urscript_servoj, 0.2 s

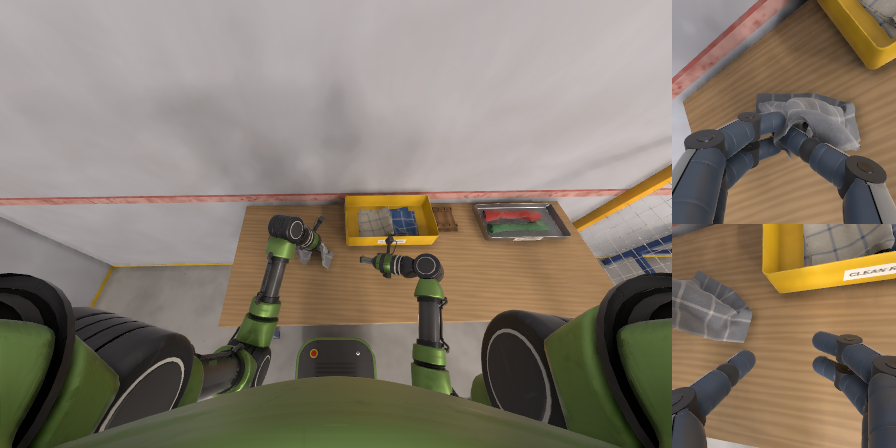R joints 9 -21 119 60 -83 68, 431 -133 209, 50 26 -82, 10 -96 -25, 47, tips 0 -33 146, 12 32 147, -12 31 147. L joints -14 -3 116 24 -97 64, 513 96 240, 58 7 -81, -48 -78 -41, 0, tips 0 5 141, 12 -7 144, -12 -8 144. Torso joints 837. Base. Head 0 58. Camera 101 0 978, 53 0 -85, 0 -100 0
servoj([0.1604, -0.3602, 2.0752, 1.0516, -1.4527, 1.1861]) # right
rq_move(160) # right
set_thumb([0.000, -0.033, 0.146]) # right
set_index([0.012, 0.032, 0.147]) # right
set_middle([-0.012, 0.031, 0.147]) # right
servoj([-0.2496, -0.0608, 2.0300, 0.4113, -1.6849, 1.1161]) # left
rq_move(255) # left
set_thumb([0.000, 0.005, 0.141]) # left
set_index([0.012, -0.007, 0.144]) # left
set_middle([-0.012, -0.008, 0.144]) # left
set_torso([0.837])
set_base([0.000, 0.000, 0.0000])
set_head([-0.0008, 1.0136])

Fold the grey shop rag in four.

servoj([0.1602, -0.3612, 2.0761, 1.0515, -1.4523, 1.1862]) # right
servoj([-0.2508, -0.0622, 2.0299, 0.4109, -1.6835, 1.1165]) # left
set_thumb([0.000, -0.014, 0.130]) # left
set_index([0.012, 0.011, 0.135]) # left
set_middle([-0.012, 0.010, 0.135]) # left
set_base([0.000, 0.000, 0.0002])
